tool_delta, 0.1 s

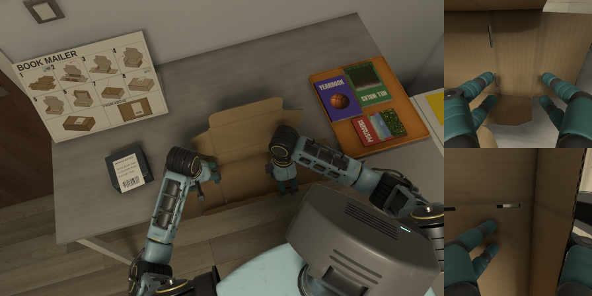R 100 1073 391, 4 98 -17, 24 -18 -95, 59, tips 19 -36 131, 19 39 131, -19 39 131, -19 -36 131. L -149 1039 398, 10 98 14, -96 13 -25, 62, tips 18 39 131, 19 -39 131, -19 -39 131, -19 39 131. Base. Camera 1977, -8 90 44, 100 9 0

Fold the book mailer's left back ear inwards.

R500499513495500500511t500488501i500500500m500499500r500490501 L482557475493495501499t500500500i500500500m500500500r500500500 B500500500
